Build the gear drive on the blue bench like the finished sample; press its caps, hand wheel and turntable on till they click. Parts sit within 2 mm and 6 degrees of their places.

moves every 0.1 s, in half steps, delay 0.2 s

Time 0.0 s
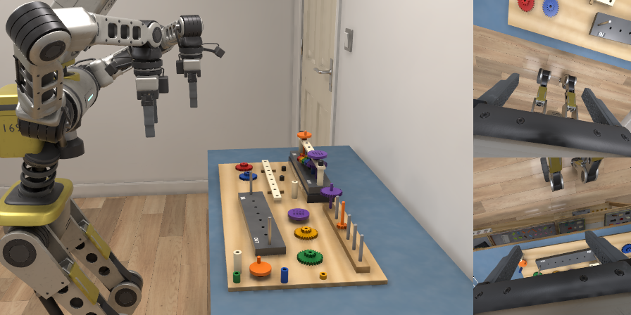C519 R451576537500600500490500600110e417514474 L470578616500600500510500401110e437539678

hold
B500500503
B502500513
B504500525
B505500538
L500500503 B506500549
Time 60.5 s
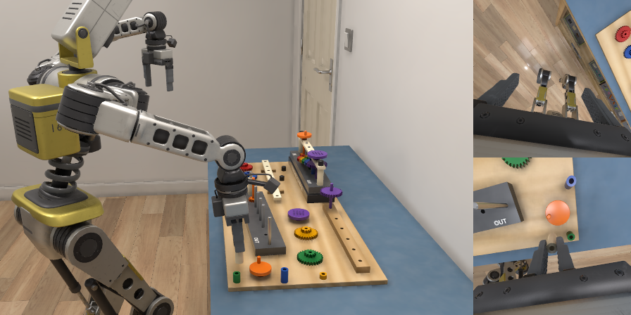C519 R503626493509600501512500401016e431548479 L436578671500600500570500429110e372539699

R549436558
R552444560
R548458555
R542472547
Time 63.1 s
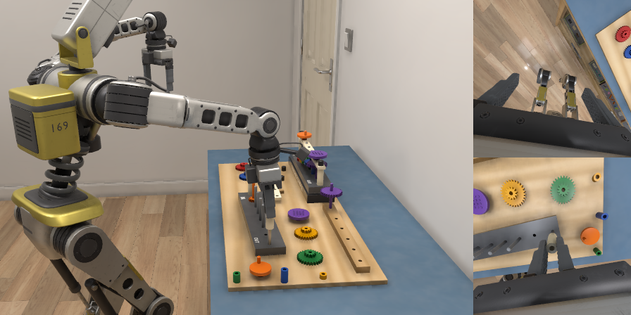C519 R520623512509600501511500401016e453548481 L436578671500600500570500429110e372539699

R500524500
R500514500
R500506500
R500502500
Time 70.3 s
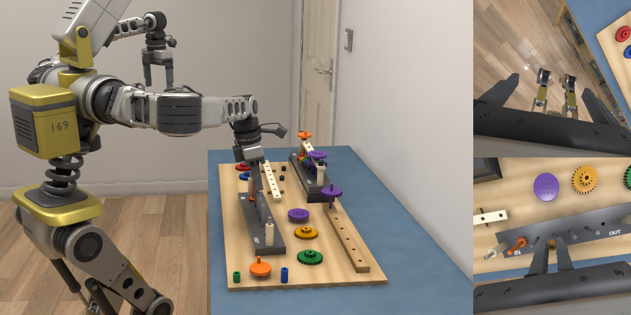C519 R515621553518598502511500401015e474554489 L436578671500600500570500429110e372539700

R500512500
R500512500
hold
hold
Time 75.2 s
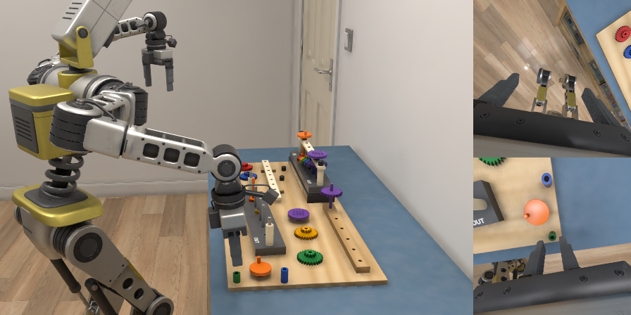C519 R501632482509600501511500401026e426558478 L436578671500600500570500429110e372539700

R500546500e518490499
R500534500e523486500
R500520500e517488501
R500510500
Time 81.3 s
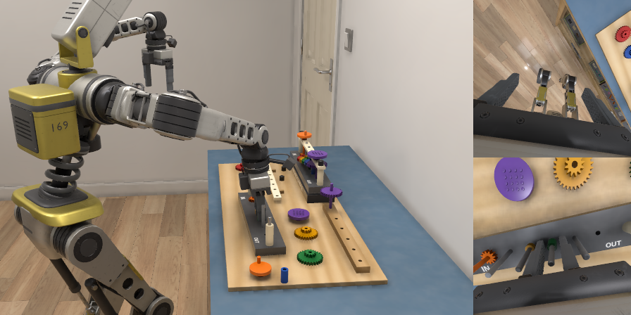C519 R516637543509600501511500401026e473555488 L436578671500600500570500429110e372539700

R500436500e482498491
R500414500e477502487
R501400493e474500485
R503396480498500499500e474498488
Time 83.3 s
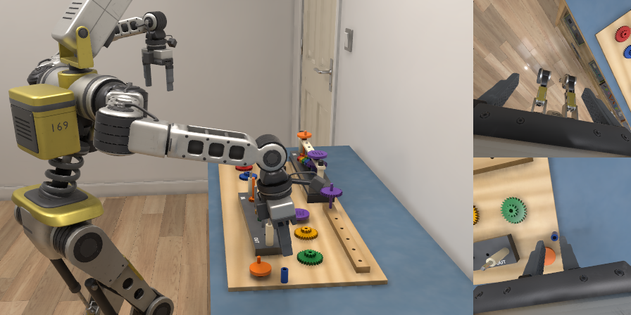C519 R526628482517599502512500401026e446560478 L436578671500600500570500429110e372539700

hold
hold
R497516500501500498500
R496532499
R498544499
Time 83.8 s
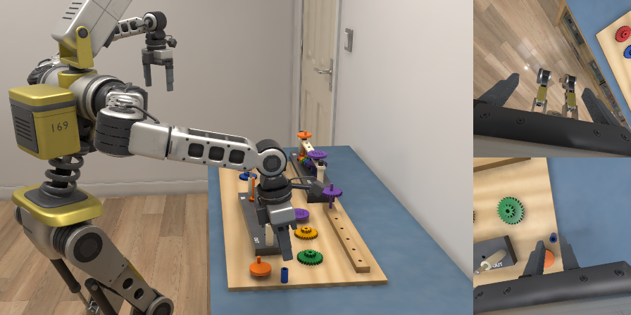C519 R527629482517598502512500401026e446560478 L436578671500600500570500429110e372539700

R500546500
R502536501
R500522500
R500510500
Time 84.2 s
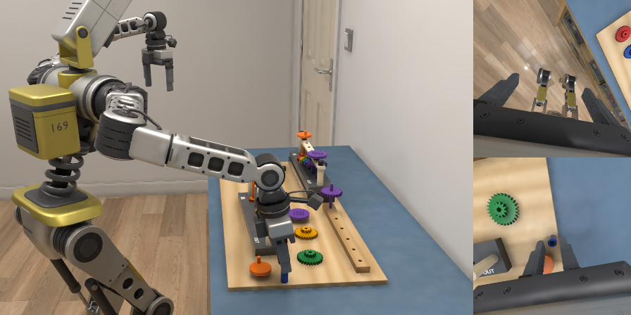C519 R526638481518598502512500401026e448562478 L436578671500600500570500429110e372539700

hold
hold
R500500500500500500474
hold
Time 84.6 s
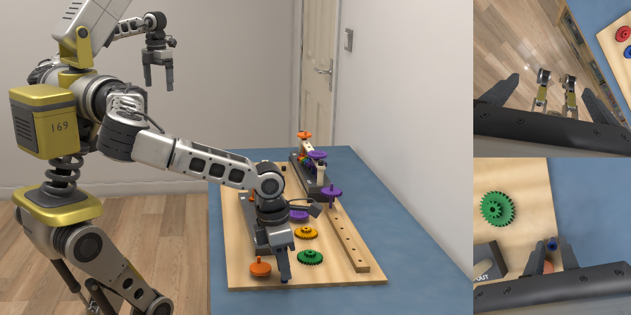C519 R526640481518598502512500401026e448562478 L436578671500600500570500429110e372539700

hold
hold
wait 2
R500484500
R499464502e488494499
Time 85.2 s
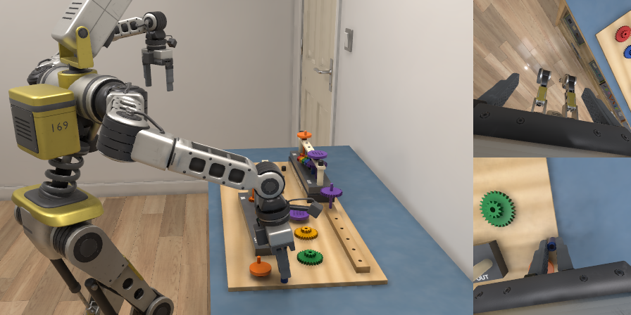C519 R526640481518598502512500401015e448562478 L436578671500600500570500429110e372539700

R498440509e488488499
R497424520e486480499
R492418539e487472500
R489422560e487478500
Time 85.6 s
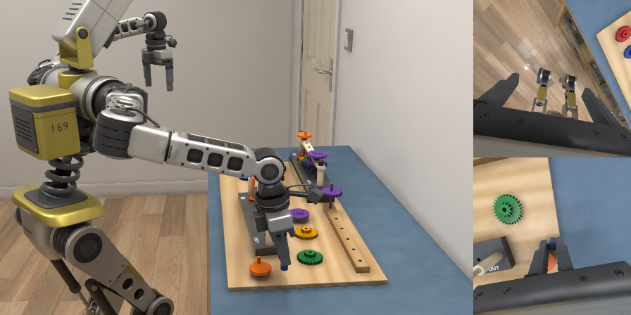C519 R526628484518598502512500401015e445559478 L436577671500600500570500429110e372539699

R487436579e496482502
R485456592e503486502
R483474601e515490504
R482482605e522492504
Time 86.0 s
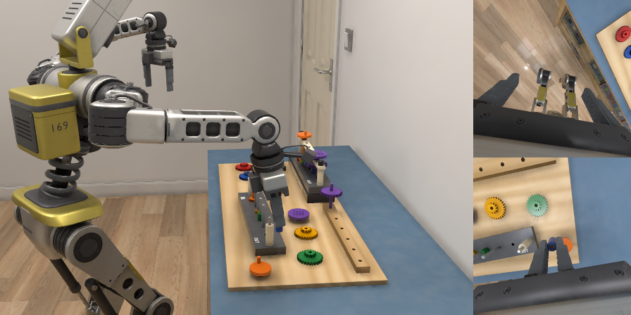C519 R523615497518598502511500401015e444556478 L436578671500600500570500429110e372539700

R481490607e531496506
R482496605e539500508
R486506593e544502509
R488516577e543502510
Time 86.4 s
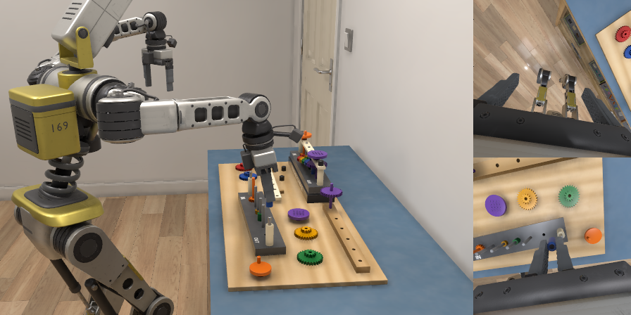C519 R519612522518598502512500401015e450554480 L436578671500600500570500429110e372539699

R492522549e529502508
R496522525e516502505
R498514509e504500501
R499506502e500500500
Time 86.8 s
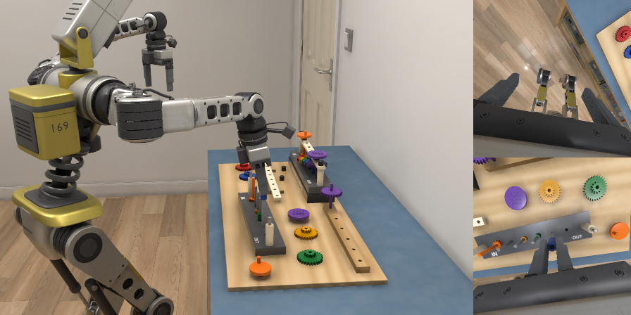C519 R518616533518598502511500401015e457554481 L436578671500600500570500429110e372539699

Re498500499
hold
hold
R502506501
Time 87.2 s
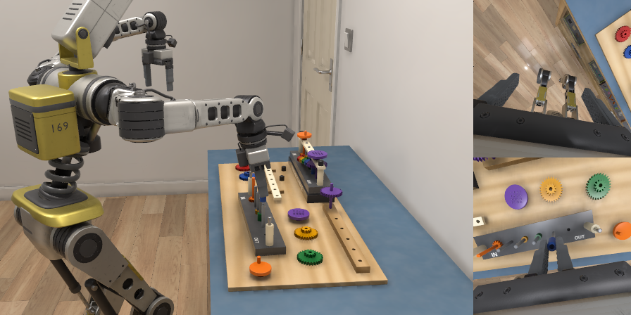C519 R517616533518598502512500401015e457554481 L436578671500600500570500429110e372539699

R502512501
R500514500
R500514500
R500514500
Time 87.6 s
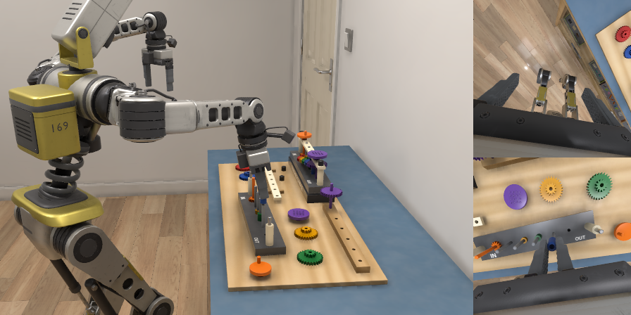C519 R518618534518598502512500401015e457554482 L436578671500600500570500429110e372539699

R500512500
R500508500
hold
hold
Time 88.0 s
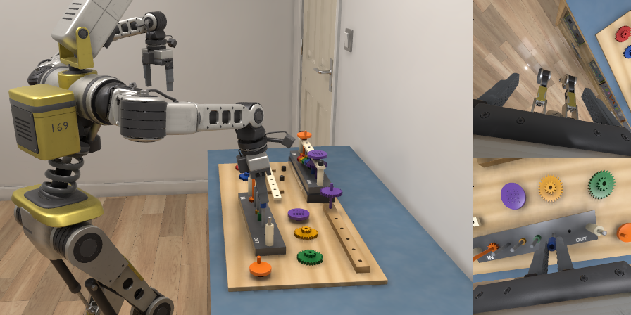C519 R518621534518598502512500401015e458554482 L436578671500600500570500429110e372539699

hold
R500514500
R500530500
R501542498
R500546497
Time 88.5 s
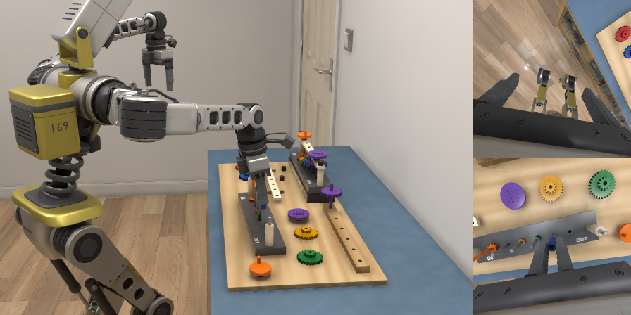C519 R518623534518598502512500401015e459554482 L436578671500600500570500429110e372539699

R498540499e509508502
R500532500
R502520501
R500512500
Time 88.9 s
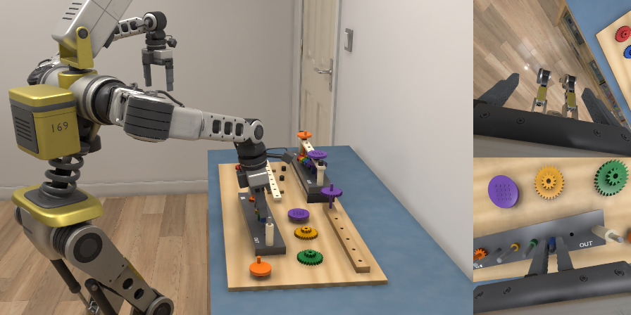C519 R517631533518598502512500401015e460555482 L436578671500600500570500429110e372539699

R500506500
hold
hold
hold
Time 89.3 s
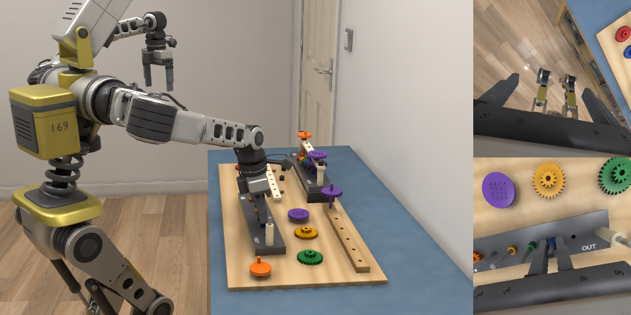C519 R518634533518598502512500401015e462555483 L436578671500600500570500429110e372539699

R500500500500500500511
hold
hold
hold
R500490500
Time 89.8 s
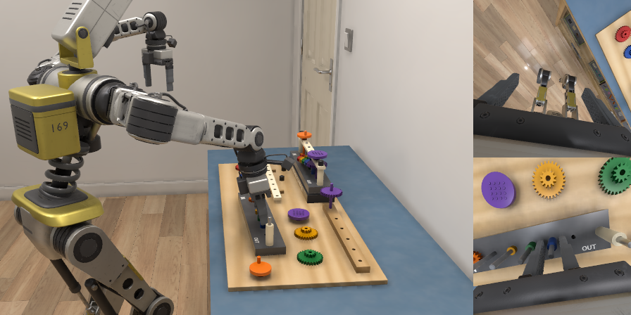C519 R518634533518598502512500401026e462555483 L436578671500600500570500429110e372539699

R500474500
R500450500
R500426500
R499410512500502500511e490500497
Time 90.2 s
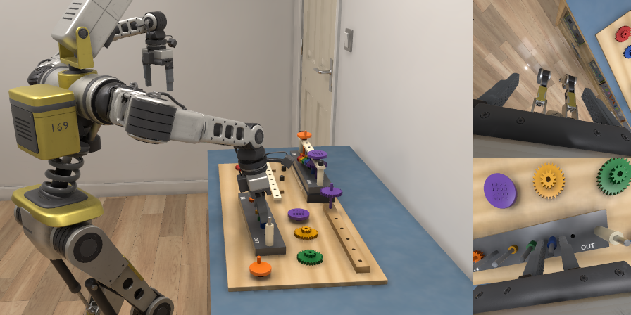C519 R518631533518598502512500401026e460554482 L436578671500600500570500429110e372539699

R496404532e509508502
R495420559500504500500
R492450585500508500500
R490480604500508500500
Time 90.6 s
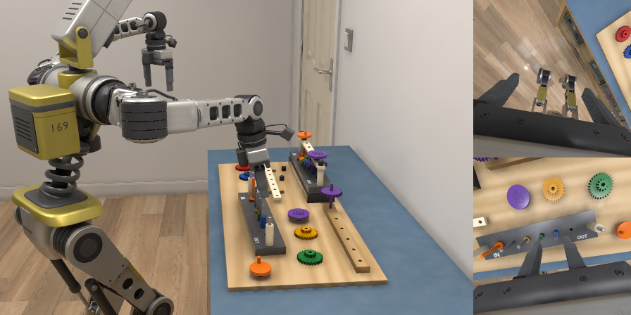C519 R517611538518598502510500401037e461555483 L436578671500600500570500429110e372539700

R491500609500508500500
R491512609500510500500
R490518611500510500500
R490520611500510500500
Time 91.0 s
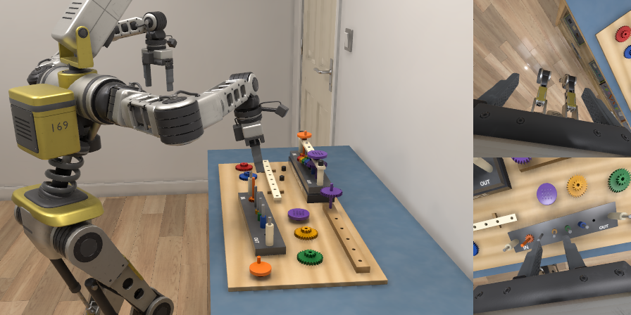C519 R515608559518598501504500400037e482560494 L436578671500600500570500429110e372539700

R490518611500510500500
R491518609500508500500
R491518609502508501500e557536612
R490518611502510501500e546530614
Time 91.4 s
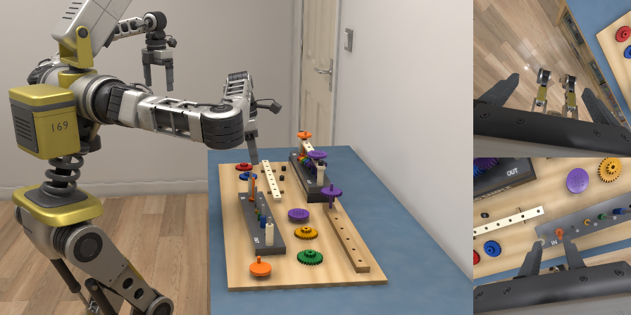C519 R513612583518598499497500400037e500569515 L436578671500600500570500429110e372539700

R490518611501510498500e536522614
R488518610501508498500e524522612
R490516608500508500500
R490518608500508500500
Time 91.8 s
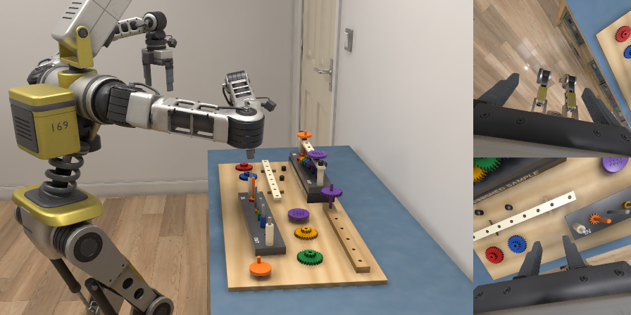C519 R512616607518598498490500401037e508575540 L436578671500600500570500429110e372539699

R490518611501508498500
R490520611503508500500
R490524608502510501500
R491530599500508500500
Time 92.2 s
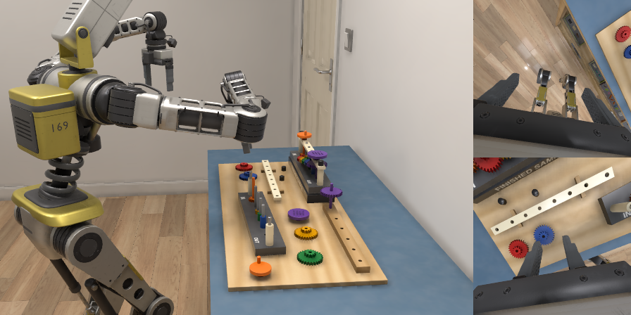C519 R509619630518598497484500401037e508578564 L436578671500600500570500429110e372539699

R494536586501506498500
R497536563503504500500
R499534534
R500524513
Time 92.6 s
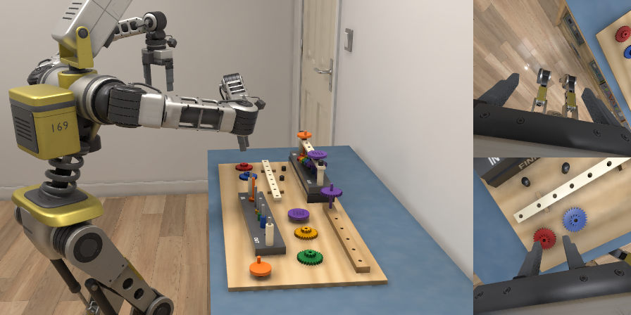C519 R508626650517598495478499403037e502580582 L436578671500600500570500429110e372539699

R500512503
hold
R500500500
hold
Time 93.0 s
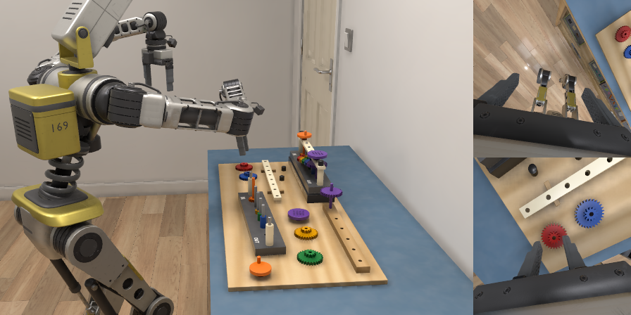C519 R508630653517598496477500403037e501582583 L436578671500600500570500429110e372539699

R500508500500492500500
R500522497500478500500
R500538497500476500500
R500546497500486500500
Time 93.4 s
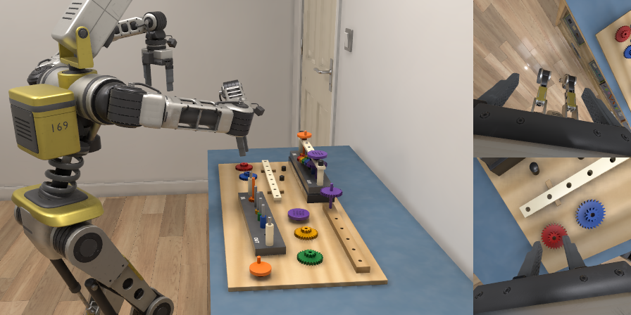C519 R507631653517598497482500402037e501582583 L436578671500600500570500429110e372539699

R498542499
R500528500
R500516500
hold
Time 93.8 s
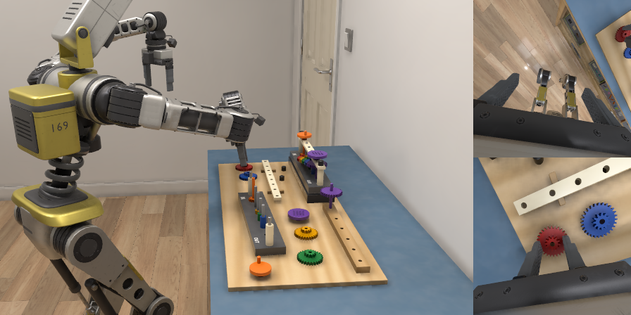C519 R507641652518598498491500400037e501586581 L436578671500600500570500429110e372539700

hold
R500500500500500500463
hold
hold
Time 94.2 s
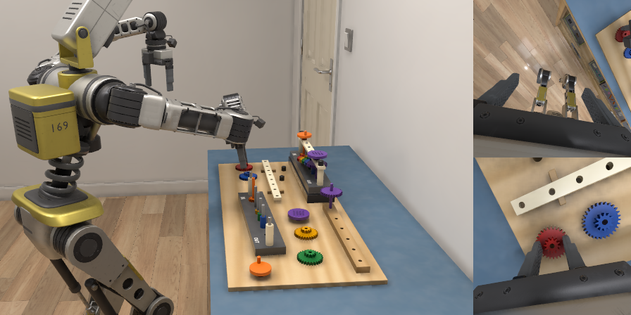C519 R507641652517598498491500400031e501586581 L436578671500600500570500429110e372539700

hold
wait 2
R501486496
R501470488500502500500
R503456467500508500500
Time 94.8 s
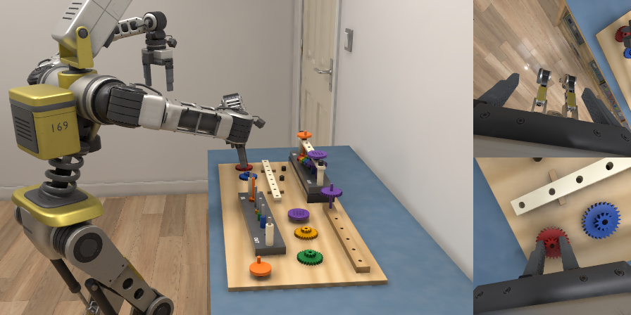C519 R507641652517598498491500400025e501586581 L436578671500600500570500429110e372539699

R504452442500512500500
R507454419500516500500
R507458406499518502500
R509462401499520502500
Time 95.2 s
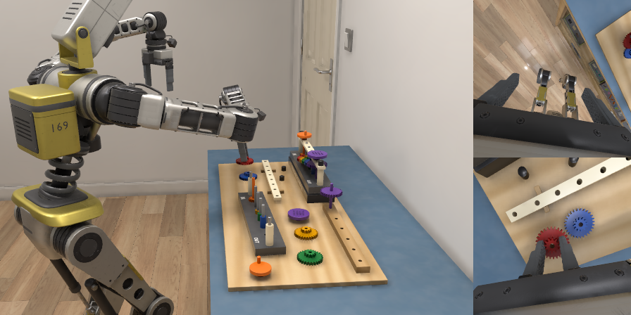C519 R508631641518598498483501401025e505583571 L436578671500600500570500429110e372539700

R509466401499520502500
R508468398498522499500
R508470398497522500500
R508470398499520502500
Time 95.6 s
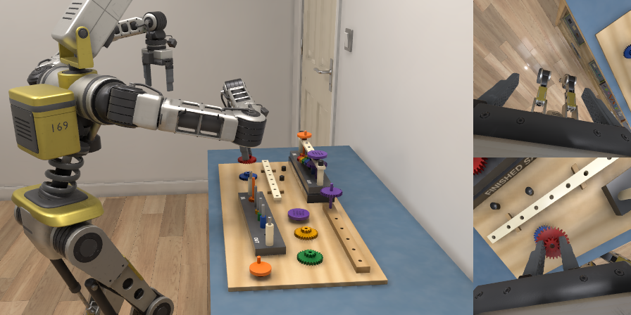C519 R510623620517598495468501405025e508580552 L436578671500600500570500429110e372539700

R507468399499520502500
R507468399500520500500
R507468399500520500500
R508468398499522502500
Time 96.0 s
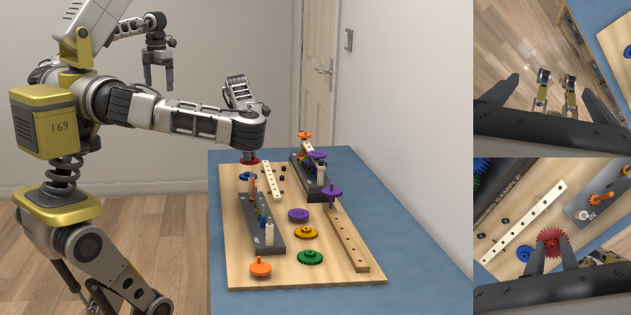C519 R511617601516598493456501410025e507577537 L436578671500600500570500429110e372539700

R508470398497522500500
R508480398497520500500
R508492402500520500500
R507516419500516500500
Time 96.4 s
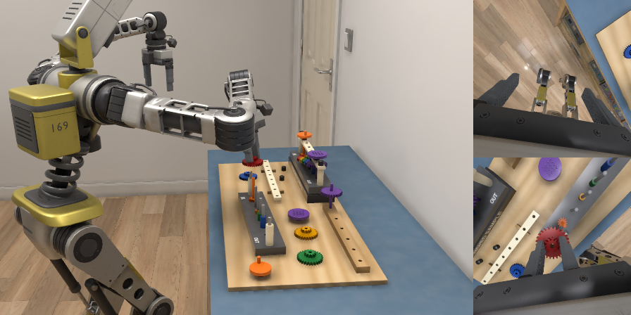C519 R513611576515598489441500419025e498568511 L436578671500600500570500429110e372539700

R504536442500512500500
R503540470
R501530488
R500516497
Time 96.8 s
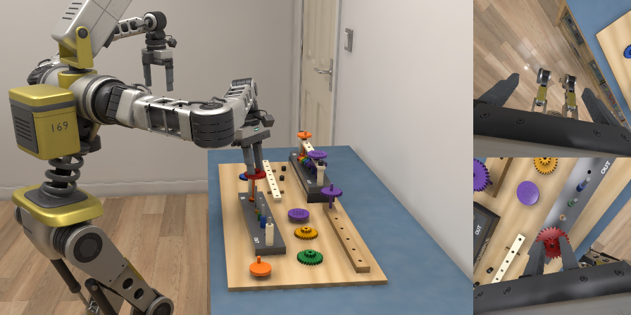C519 R514616563514598489434500425025e489563500 L436578671500600500570500429110e372539700

R500506500
hold
hold
hold
R500504500
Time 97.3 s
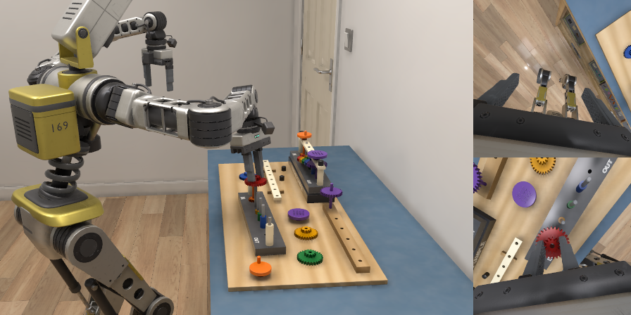C519 R514618563514598488434500425025e488563499 L436578671500600500570500429110e372539699

R500510500
R500514500500502500500
R500514500
R500514500
R500512500
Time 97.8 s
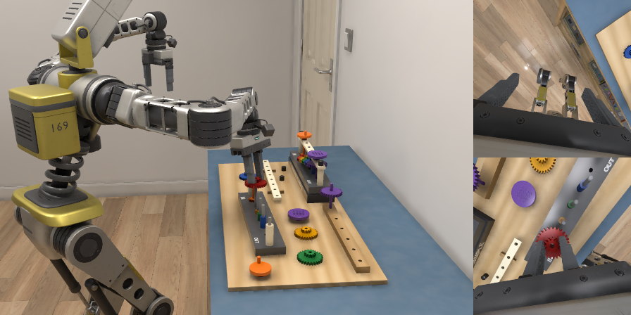C519 R514620563514598488434500425025e488563499 L436578671500600500570500429110e372539699

hold
R500502500
hold
hold
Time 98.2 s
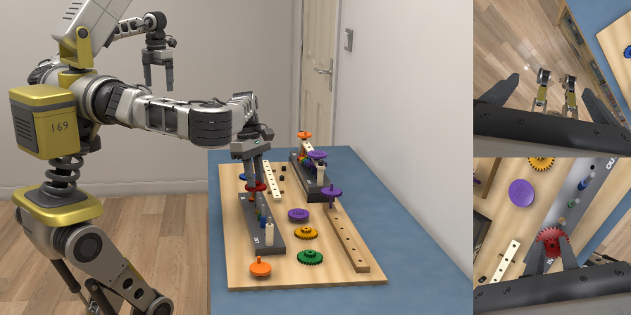C519 R514622563514598488434500425025e488563500 L436578671500600500570500429110e372539699

R500516500
R502532501
R502542501
R500544500
R498540499
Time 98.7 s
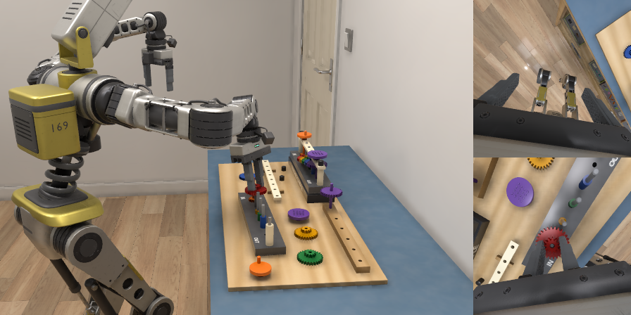C519 R514627563514598488434500425025e489564500 L436578671500600500570500429110e372539699

R500532500
R500520500
R500512500
hold
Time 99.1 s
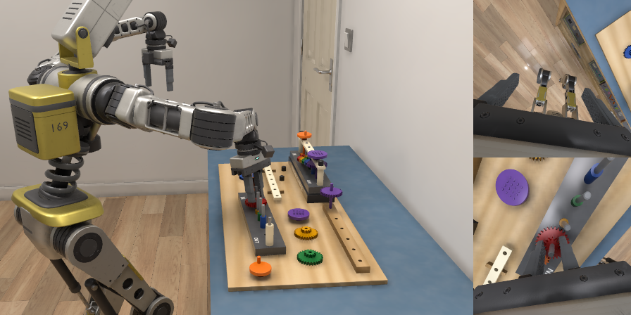C519 R514635563514598488434500425025e490565501 L436578671500600500570500429110e372539699

hold
hold
R500500500500500500512
hold
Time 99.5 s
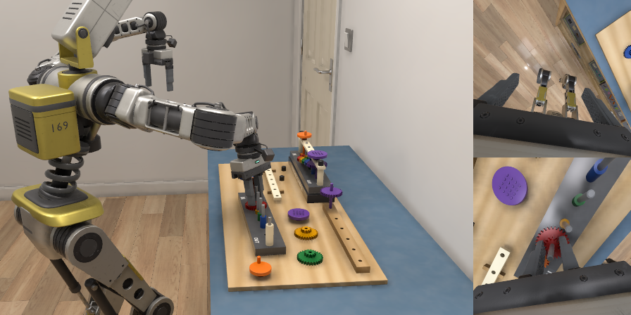C519 R514636563514598488434500425025e490565501 L436578671500600500570500429110e372539699

hold
hold
R500492500
R500478500
R501456498
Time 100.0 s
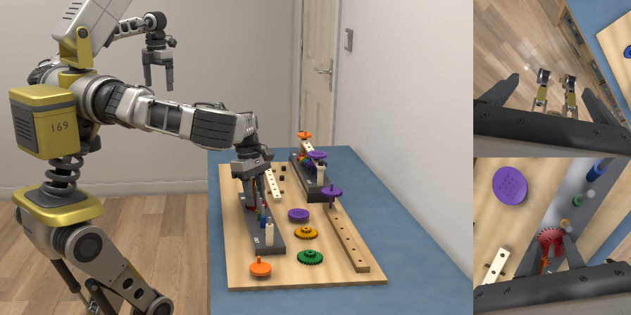C519 R514636563514598488434500425037e490565501 L436578671500600500570500429110e372539699

R502434497
R510420490
R522414479
R539430462
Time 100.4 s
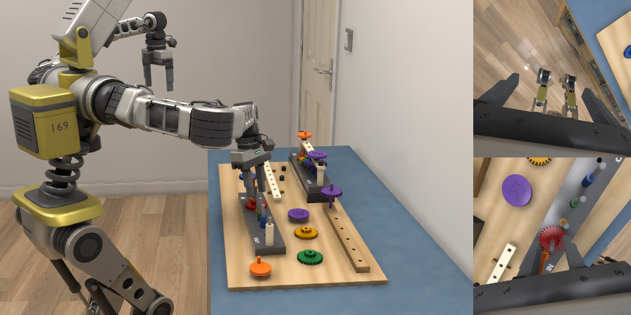C519 R515625562514598489434501425037e488563499 L436578671500600500570500429110e372539699

R556462444500502500500e477494477
R566496435e474494478
R568520431500502500500
R568538431
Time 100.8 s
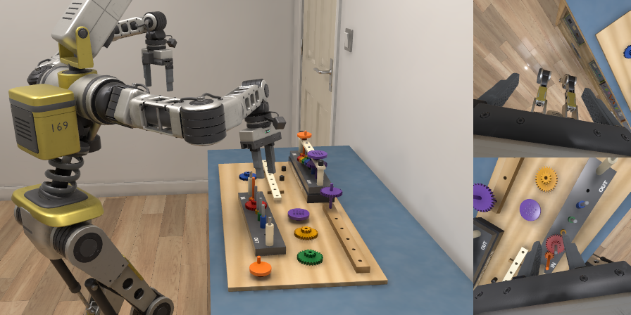C519 R524613553513598489433501426037e483560495 L436578671500600500570500429110e372539700

R567546433498504499500
R561550441
R550550452500502500500
R533544467
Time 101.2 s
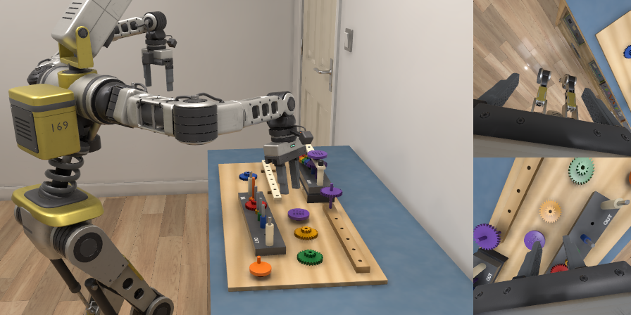C519 R538621539513598488432500427037e482559494 L436578671500600500570500429110e372539700

R518534483
R508522493
hold
R500502500
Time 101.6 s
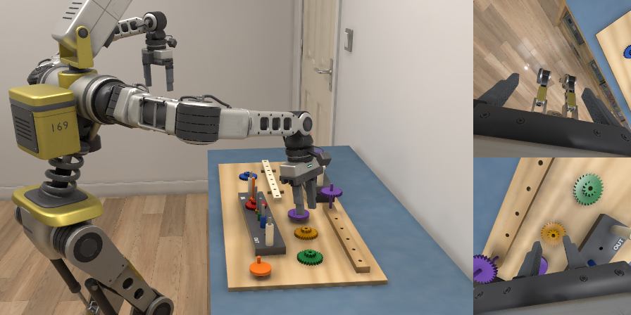C519 R544629533512599488431500427037e483560495 L436578671500600500570500429110e372539700

hold
hold
R498516499500490500500
R498532499500480500500
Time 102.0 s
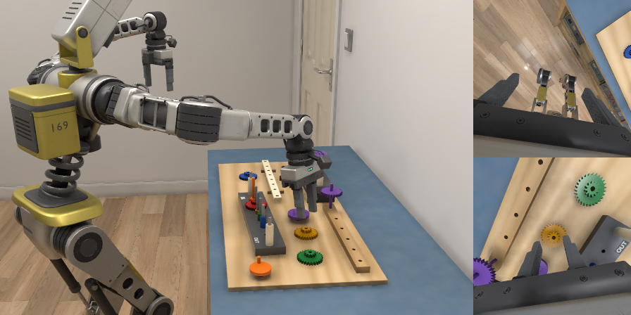C519 R544630533513598488431500427037e483560495 L436578671500600500570500429110e372539700

R498544499500484500500
R500546500
R500536500
R500522500
